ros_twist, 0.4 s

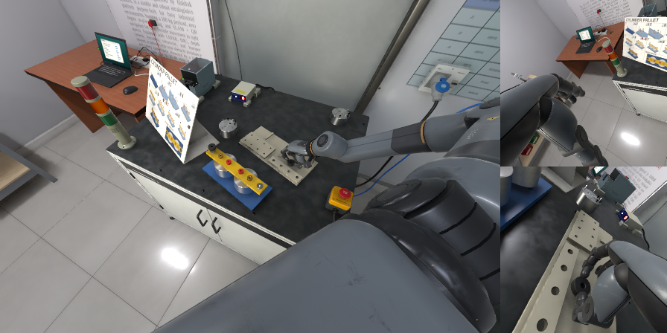R 457 -420 34, 2 1 -100, 99 16 2, 12, tips 17 26 108, 26 65 110, 6 44 66, -13 41 58. L 429 391 552, 0 0 -100, -100 0 0, 96, tips 17 13 122, 29 -106 123, 6 -107 125, -18 -107 121. Base. Head -28 54. Camera 115 -35 675, 51 -28 -81, -48 -88 0

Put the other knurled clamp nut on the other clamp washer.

right_twist: {linear: {x: -0.048, y: 0.145, z: 0.113}, angular: {x: 0.00, y: -0.01, z: 0.20}}
right_gripper: {position: 0.000}
right_thumb: {thumb_x: 0.000, thumb_y: 0.000, thumb_z: 0.000}
right_index: {index_x: 0.000, index_y: 0.000, index_z: 0.000}
right_middle: {middle_x: 0.000, middle_y: 0.000, middle_z: -0.006}
right_ring: {ring_x: 0.000, ring_y: 0.002, ring_z: -0.004}
left_twist: {linear: {x: 0.000, y: 0.000, z: 0.000}, angular: {x: 0.00, y: 0.00, z: 0.00}}
left_gripper: {position: 0.096}
left_thumb: {thumb_x: 0.000, thumb_y: 0.000, thumb_z: 0.000}
left_index: {index_x: 0.000, index_y: 0.000, index_z: 0.000}
left_middle: {middle_x: 0.000, middle_y: 0.000, middle_z: 0.000}
left_ring: {ring_x: 0.000, ring_y: 0.000, ring_z: 0.000}
cmd_vel: {linear: {x: 0.000, y: 0.000}, angular: {z: 0.000}}
head: {pan: 0.00, tilt: 0.00}
